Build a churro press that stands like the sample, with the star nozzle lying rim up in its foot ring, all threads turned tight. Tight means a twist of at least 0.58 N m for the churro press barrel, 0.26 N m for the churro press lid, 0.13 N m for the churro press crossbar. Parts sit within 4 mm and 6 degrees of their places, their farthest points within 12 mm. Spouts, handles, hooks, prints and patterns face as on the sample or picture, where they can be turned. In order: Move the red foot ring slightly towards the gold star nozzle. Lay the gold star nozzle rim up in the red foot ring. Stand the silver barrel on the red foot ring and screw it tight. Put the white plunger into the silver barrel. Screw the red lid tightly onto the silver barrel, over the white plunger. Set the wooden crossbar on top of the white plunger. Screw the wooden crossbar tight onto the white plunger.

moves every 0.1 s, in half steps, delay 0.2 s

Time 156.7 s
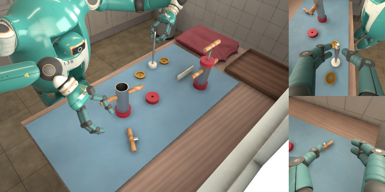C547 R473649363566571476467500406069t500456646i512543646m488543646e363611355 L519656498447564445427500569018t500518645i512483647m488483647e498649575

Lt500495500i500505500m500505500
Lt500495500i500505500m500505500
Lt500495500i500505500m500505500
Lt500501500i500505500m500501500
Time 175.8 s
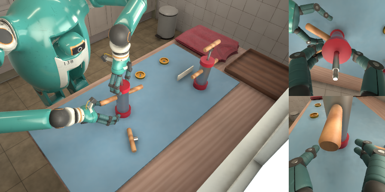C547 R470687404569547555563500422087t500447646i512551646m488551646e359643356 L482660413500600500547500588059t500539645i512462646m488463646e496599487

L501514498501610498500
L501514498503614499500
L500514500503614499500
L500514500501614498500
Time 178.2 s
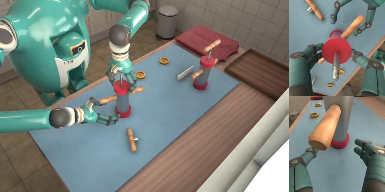C547 R470687404569547555563500422087t500447646i512551646m488551646e359643356 L482660413500600499421500561059t500539645i512462646m488463646e499611486

L501516498500614500500
L501516498500606500500
L501516498503566499500
L501516498503524499500
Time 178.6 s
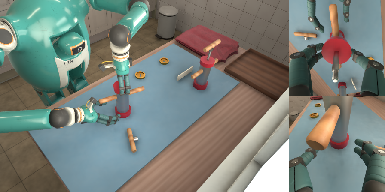C547 R470687404569547555563500422087t500447646i512551646m488551646e359643356 L482660413500600499492501600059t500539645i512462646m488463646e499612486

hold
hold
L500508500t500472493i500521496m500523495
L500502500502502501500t500490499i500507499m500508499
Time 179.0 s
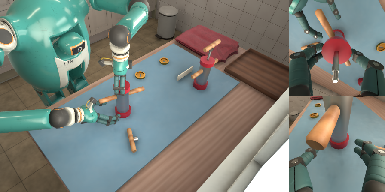C547 R470687404569547555563500422087t500447646i512551646m488551646e359643356 L482660413500600500512500599059t500539645i512462646m488463646e498612486

L500500500t500501500i500499500m500499500
Lt500502500i500498500m500498500
Lt500503500i500497500m500497500
L500502500500492500500t500503500i500496500m500496500
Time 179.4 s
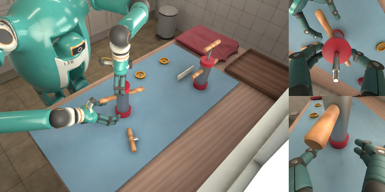C547 R470687403569547555563500422087t500447646i512551646m488551646e359643356 L482660413500600500512500599064t500541645i512460646m488461646e499612486

L500502500499452502500t500507500i500493500m500492500
L500502500499410502500t500505500i500495500m500494500
L502502501500392500500
L502500501500388500500
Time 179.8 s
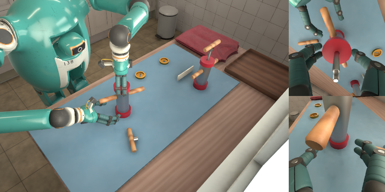C547 R470687403569547555563500422087t500447646i512551646m488551646e359643356 L482660413499600500477500597075t500547645i512454646m488455646e499612486

L500502500499388502500
L500502500499388502500
L500502500499388502500
L498502499499388502500
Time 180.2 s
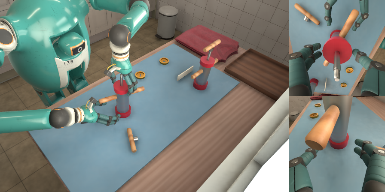C547 R470687403569547555563500422087t500447646i512551646m488551646e359643356 L482660413500600499412500547077t500547645i512454646m488454646e499610486

L498502499501388503500
L500500500502390501500
L500500500500388500500
L500500500499388502500
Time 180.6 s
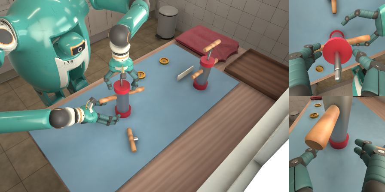C547 R470687403569547555563500422087t500447646i512551646m488551646e359643356 L482660413500600500406500466077t500547645i512454646m488454646e498609486

L500502500499388502500
L500502500500388500500e497486501
L500500500500386500500
L500500500499388502500
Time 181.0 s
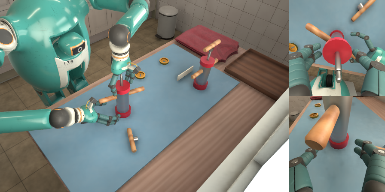C547 R470687403569547555563500422087t500447646i512551646m488551646e359643356 L482660413501600500464500407077t500547645i512454646m488454646e498607487

L501502498499388502500
L501502498502388501500
L500500500502390501500
L500500500499388502500
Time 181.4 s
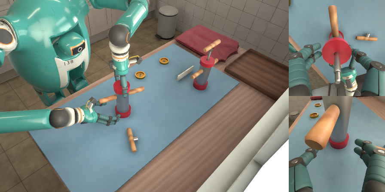C547 R470687403569547555563500422087t500447646i512551646m488551646e359643356 L482660413501600500546500411077t500547645i512454646m488454646e498605486

L500500500499388502500
L500500500500388500500
L500500500500388500500
L500500500499388502500
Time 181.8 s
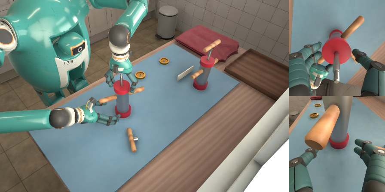C547 R470687403569547555563500422087t500447646i512551646m488551646e359643356 L482660413500600501597500476077t500547645i512454646m488454646e497603486

L502500501499388502500
L502500501499388502500
L500500500500388500500
L500500500502396501500
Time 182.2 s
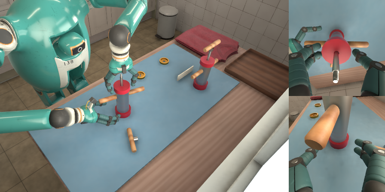C547 R470687403569547555563500422087t500447646i512551646m488551646e359643356 L482660413500600500582500557077t500547645i512454646m488454646e497600487

L499500497499434502500
L500502500
L499502502500496500500
L500500500
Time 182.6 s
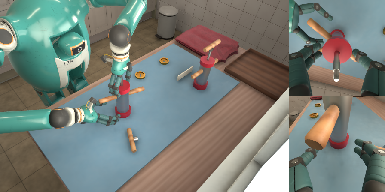C547 R470687403569547555563500422087t500447646i512551646m488551646e359643356 L482660413500600500545500589077t500547645i512454646m488454646e496599487

hold
Lt500495500i500505500m500505500
Lt500487500i500512500m500512500
Li500512500m500512500
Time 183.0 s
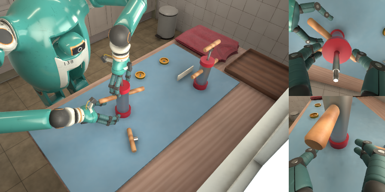C547 R470687403569547555563500422087t500447646i512551646m488551646e359643356 L482660413500600500544500590075t500547645i512454646m488454646e496599487

Lt500493500i500512500m500512500
Lt500494500i500504500m500503500
Lt500479496i500514498m500513498
Lt500466490i500523495m500522495
Lt500463489i500526494m500526494
L500502500500504500500t500463488i500529493m500528493
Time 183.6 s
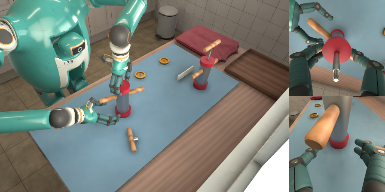C547 R470687403569547555563500422087t500447646i512551646m488551646e359643356 L482660413500600500545500590060t500539645i512462647m488462647e496599487

L500508500500520500500
L500514500500542500500
L500514500501574498500
L498514499503604499500
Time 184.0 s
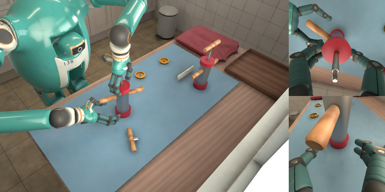C547 R470687404569547555563500422087t500447646i512551646m488551646e359643356 L482660413500600500558501581059t500538645i512462647m488463646e496599487

L498514499503616499500
L500514500501618498500
L499514502501618498500
L499514502501618496500
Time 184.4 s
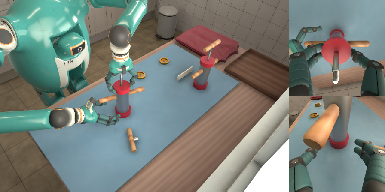C547 R470687404569547555563500422087t500447646i512551646m488551646e359643356 L482661412500600499599500513059t500538645i512462647m488463646e497602487

L501514503501618496500
L501514503501620496500
L503514503501620496500
L504514501501618496500
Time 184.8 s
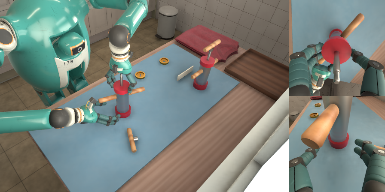C547 R470687403569547555563500422087t500447646i512551646m488551646e359643356 L482661413500600500573500432059t500538645i512462646m488463646e498605486

L504514501499618497500
L504514501499618497500
L506514502499620497500
L504516501499618497500
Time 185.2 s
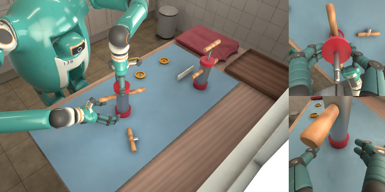C547 R470687404569547555563500422087t500447646i512551646m488551646e359643356 L481661413500600500493500400059t500538645i512462646m488463646e498607486

L504516500498618499500
L506516500500618500500
L506516500500620500500
L504516500498618499500
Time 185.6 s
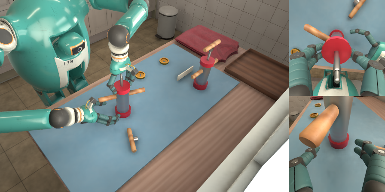C547 R470687404569547555563500422087t500447646i512551646m488551646e359643356 L482661413500600500418500442059t500538645i512462646m488463646e498609486

L504516500500618500500
L505516498500620500500
L503516497500618500500
L503516499500618500500
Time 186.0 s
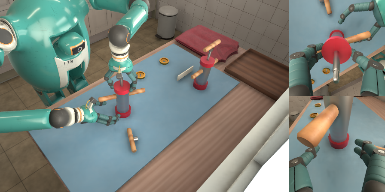C547 R470687404569547555563500422087t500447646i512551646m488551646e359643356 L482661413500600499404500527059t500538645i512462646m488463646e499610486

L503516499503618499500
L503516497503618499500
L501516496500618500500
L501516498500610500500
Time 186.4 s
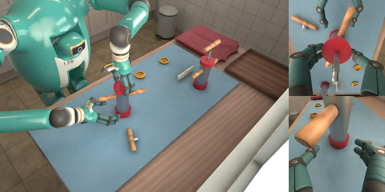C547 R470687404569547555563500422087t500447646i512551646m488551646e359643356 L482661413500600500460500592059t500539645i512462646m488463646e499612486

L501514498503570499500
hold
hold
hold
